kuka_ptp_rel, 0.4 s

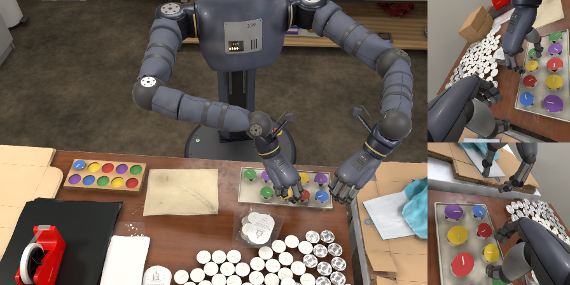R joints 89 16 -95 84 65 -56 44, 605 49 38, -1 0 -100, 84 54 -1, 48, tips 15 15 125, 24 78 126, 7 78 125, -10 40 66, -21 39 59. L joints 80 37 -67 67 97 -72 -36, 657 190 91, 0 0 -100, -47 88 0, 36, tips 15 -22 124, 21 -72 125, 4 -72 125, -13 -73 121, -28 -75 109. Torso joints 518. Base. Camera 1263 -165 1032, -66 2 -76, 10 99 -5

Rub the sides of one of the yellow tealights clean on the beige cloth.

R: PTP_REL {A1 -1.35, A2 -0.16, A3 -0.47, A4 -0.41, A5 -1.38, A6 0.94, A7 0.36}
R: GRIP(39.1)
R: SET_thumb({thumb_x -0.1, thumb_y 5.0, thumb_z 0.0})
R: SET_index({index_x -0.5, index_y -5.4, index_z 0.0})
R: SET_middle({middle_x 0.0, middle_y -4.0, middle_z 1.0})
L: GRIP(26.3)
L: SET_thumb({thumb_x -0.1, thumb_y -4.6, thumb_z 0.0})
L: SET_index({index_x 0.0, index_y 4.1, index_z 0.0})
L: SET_middle({middle_x 0.0, middle_y 4.9, middle_z 0.0})
L: SET_ring({ring_x 0.0, ring_y 4.6, ring_z 0.0})
L: SET_little({little_x 0.0, little_y 5.2, little_z 0.0})
